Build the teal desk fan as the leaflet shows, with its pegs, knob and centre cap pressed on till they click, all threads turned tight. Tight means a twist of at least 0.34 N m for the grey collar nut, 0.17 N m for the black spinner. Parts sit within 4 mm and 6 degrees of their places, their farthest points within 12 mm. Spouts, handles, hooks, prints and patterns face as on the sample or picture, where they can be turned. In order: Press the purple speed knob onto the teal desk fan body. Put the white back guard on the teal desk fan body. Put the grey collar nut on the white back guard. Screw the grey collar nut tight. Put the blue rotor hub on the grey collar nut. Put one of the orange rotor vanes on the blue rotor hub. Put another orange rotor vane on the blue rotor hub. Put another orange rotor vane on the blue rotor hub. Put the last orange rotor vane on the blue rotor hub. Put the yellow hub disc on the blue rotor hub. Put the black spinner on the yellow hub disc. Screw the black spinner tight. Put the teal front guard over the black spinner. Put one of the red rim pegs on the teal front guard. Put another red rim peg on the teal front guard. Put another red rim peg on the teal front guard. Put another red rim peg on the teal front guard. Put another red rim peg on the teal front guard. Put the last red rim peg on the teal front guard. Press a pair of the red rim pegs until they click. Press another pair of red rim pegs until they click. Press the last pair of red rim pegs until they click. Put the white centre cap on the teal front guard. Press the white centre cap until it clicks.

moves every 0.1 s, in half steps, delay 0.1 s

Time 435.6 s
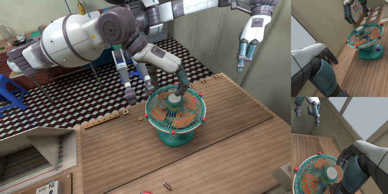C546 R505587342508600497590492458061t522513654i533595655m509595655e373566380 L586597379493598484541517589068t521502653i522382654m508445593e619574518

R378508495499500494500t499494500i500511500m500511500e387526536
R378510497t500491500i500511500m500512500
R379506499500500496500t500491500i500510500m500510500
R381506501500500496500
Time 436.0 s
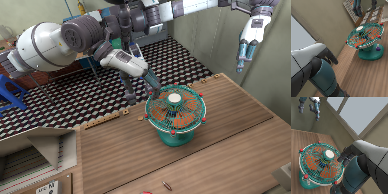C546 R481588342511599495590488458081t521507654i533609655m509609655e351571387 L586597379493599485541517589068t521502653i522382654m508445593e619573518

R381506499498500496500e401528556
R382508497498500496500e407520560
R382506497498500496500
R398506499
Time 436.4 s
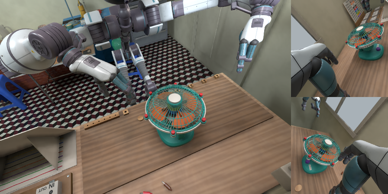C546 R457589341515599493589484458090t521503654i533613655m509613655e331576397 L586597379493599484541517589068t521502653i522382654m508445593e619573518

R424506500500500498500
R456504499
R482504500
hold
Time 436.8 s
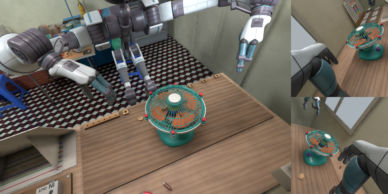C546 R443590341517598493589482458090t521503654i533613655m509613655e319581407 L586597379493599484541517590068t521502653i522382654m508445593e619573518

hold
hold
L500500500
hold
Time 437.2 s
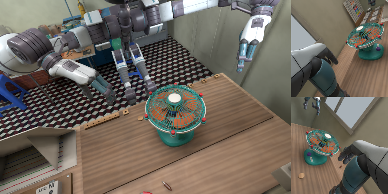C546 R443590342516598493589482458090t521503654i533613655m509613655e319581407 L586597379493599485541517590068t521502653i522382654m508445593e619573518

hold
hold
hold
hold
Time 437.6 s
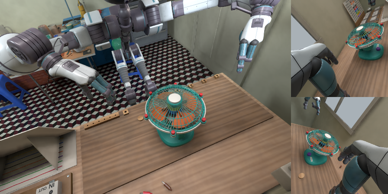C546 R443590342516598493589482458090t521503654i533613655m509613655e319581407 L586597379493599485541517590068t521502653i522382654m508445593e619573518

hold
hold
hold
hold
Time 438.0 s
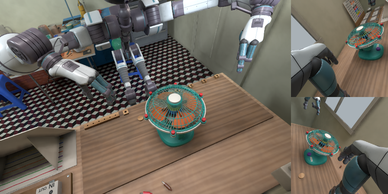C546 R443590342516598493589482458090t521503654i533613655m509613655e319581407 L586597379493599485541517590068t521502653i522382654m508445593e619573518

done
